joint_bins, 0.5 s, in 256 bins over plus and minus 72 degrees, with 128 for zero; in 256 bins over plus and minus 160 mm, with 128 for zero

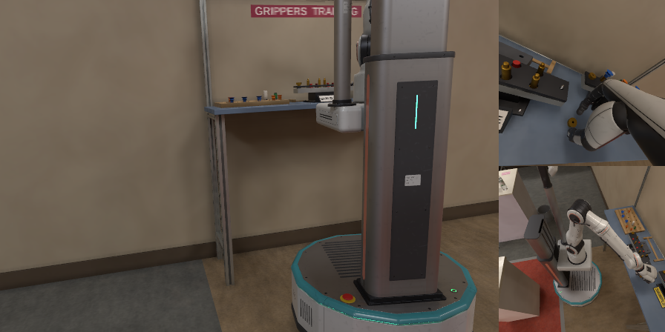R joints 27 6 126 38 19 -60, 564 -186 894, 2 0 -100, 99 -16 2, 18, tips 31 37 177, 30 95 178, 8 57 91, -14 54 84, -30 54 77. Torso joints 455. Base. Camera -1214 513 934, 98 -4 -21, -5 -100 -5

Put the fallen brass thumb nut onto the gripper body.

128 132 129 144 124 114 34 128 128 128 128 128 128 128 128 128 128 128 128 128 128 128 128 128 128 128
